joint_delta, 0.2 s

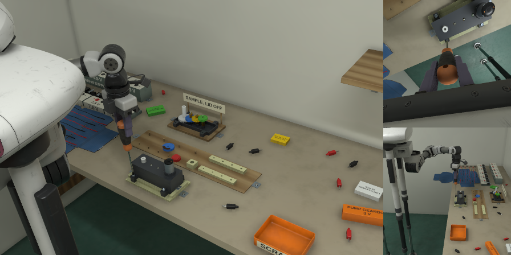R joints -74 94 74 131 76 100 140, 585 48 202, -1 0 -100, -32 -95 1, 31. Torso joints 644. Camera -229 -677 892, 72 44 -55, 49 -87 -6

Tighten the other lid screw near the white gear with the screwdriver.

R502491499501507506572491
